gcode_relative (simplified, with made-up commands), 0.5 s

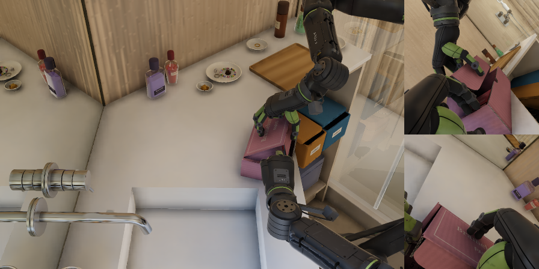R 413 -17 952, -3 0 -100, 99 -12 -3, 68, tips 16 4 125, 24 85 125, 7 88 125, -10 41 61, -22 40 55. L 397 89 912, 10 -63 -77, -6 77 -64, 27, tips 15 -26 124, 24 -67 126, 6 -68 125, -10 -40 66, -21 -39 60. Base. Camera 456 831 1715, 13 -72 -68, -98 -18 0

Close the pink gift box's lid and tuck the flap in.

T1 G91 G1 X-2.2 Y-0.3 Z-11.3 A-0.4 B-2.4 C0.1 S56.8
T1 M100 (thumb) -0.9 -5.3 -0.1
T1 M100 (index) 0.0 2.9 -0.3
T1 M100 (middle) 0.0 2.2 -0.3
T1 M100 (ring) 0.7 -0.3 1.3
T1 M100 (little) 0.6 -0.1 1.2
T2 G91 G1 X0.0 Y0.0 Z0.0 A0.0 B0.0 C0.0 S11.7
T2 M100 (index) 0.1 -0.5 -1.0
